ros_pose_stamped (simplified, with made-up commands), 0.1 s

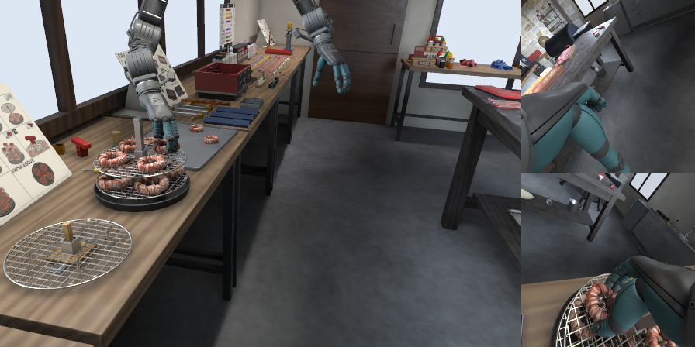R 505 -527 988, 0 1 -100, 100 -8 0, 59, tips 15 10 125, 24 84 126, 7 83 125, -10 42 56. L 562 45 1103, 0 0 -100, -100 0 0, 96, tips 15 12 123, 21 -106 124, 4 -106 125, -13 -107 122. Base. Camera 1441 -964 1368, -70 58 -42, 62 78 5
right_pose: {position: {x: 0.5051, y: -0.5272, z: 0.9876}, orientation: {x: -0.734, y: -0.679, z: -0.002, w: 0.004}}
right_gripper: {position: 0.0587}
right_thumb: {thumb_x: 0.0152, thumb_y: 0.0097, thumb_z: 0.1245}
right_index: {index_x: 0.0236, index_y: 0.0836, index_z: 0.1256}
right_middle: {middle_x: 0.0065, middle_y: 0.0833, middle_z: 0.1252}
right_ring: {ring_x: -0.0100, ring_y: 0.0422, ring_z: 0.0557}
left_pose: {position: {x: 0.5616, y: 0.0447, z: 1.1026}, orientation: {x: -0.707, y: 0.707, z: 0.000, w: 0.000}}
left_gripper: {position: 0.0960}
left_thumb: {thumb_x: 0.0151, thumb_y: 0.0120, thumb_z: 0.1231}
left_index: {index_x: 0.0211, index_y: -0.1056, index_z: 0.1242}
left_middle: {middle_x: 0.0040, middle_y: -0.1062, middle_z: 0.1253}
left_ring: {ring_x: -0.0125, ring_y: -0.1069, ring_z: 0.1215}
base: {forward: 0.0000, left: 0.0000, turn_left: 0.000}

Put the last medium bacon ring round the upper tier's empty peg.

right_pose: {position: {x: 0.5051, y: -0.5272, z: 0.9786}, orientation: {x: -0.734, y: -0.679, z: -0.002, w: 0.003}}
right_gripper: {position: 0.0441}
right_thumb: {thumb_x: 0.0153, thumb_y: 0.0229, thumb_z: 0.1237}
right_index: {index_x: 0.0228, index_y: 0.0779, index_z: 0.1258}
right_middle: {middle_x: 0.0063, middle_y: 0.0755, middle_z: 0.1243}
right_ring: {ring_x: -0.0099, ring_y: 0.0423, ring_z: 0.0557}
left_pose: {position: {x: 0.5616, y: 0.0444, z: 1.1026}, orientation: {x: -0.707, y: 0.707, z: 0.001, w: 0.000}}
